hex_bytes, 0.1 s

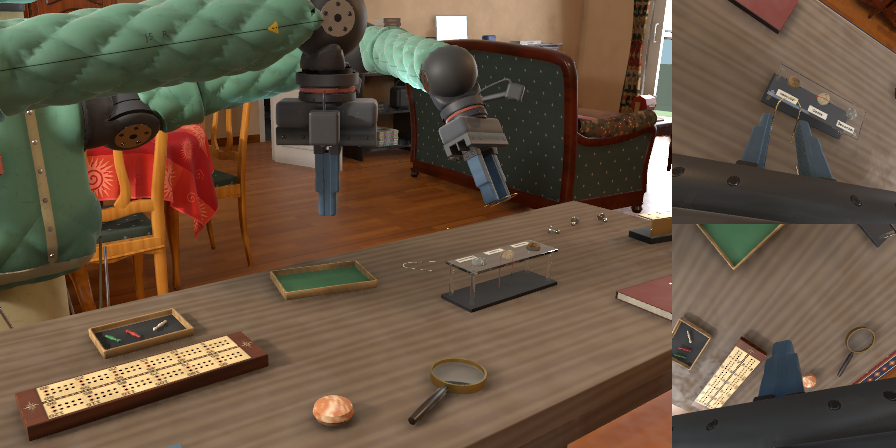R -11 200 738, 0 100 0, 100 0 -8, 0. L 242 248 963, 31 83 -46, -68 -14 -72, 27. Camera 370, 0 29 96, 100 0 0

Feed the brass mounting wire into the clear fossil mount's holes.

81F83B8077E5814847FFF81A80780C7F0844811C21
